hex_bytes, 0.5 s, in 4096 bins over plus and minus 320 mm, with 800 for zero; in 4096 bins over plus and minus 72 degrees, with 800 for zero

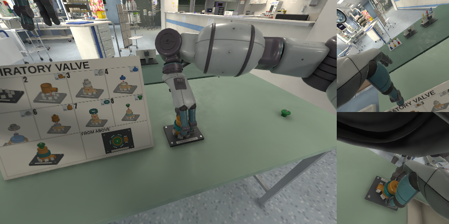R 49 319 349, 0 100 0, 19 0 -98, 62, tips 21 17 153, 34 99 155, 9 99 155. L -339 24 430, -1 100 0, 27 0 -96, 119, tips 21 14 152, 30 -130 154, 6 -130 154. Base. Camera 379, 0 62 79, 100 0 0

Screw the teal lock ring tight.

80080080080080080095880181E8008007DA8008007C8800800800800800800800000800800800800800800800800800800800800
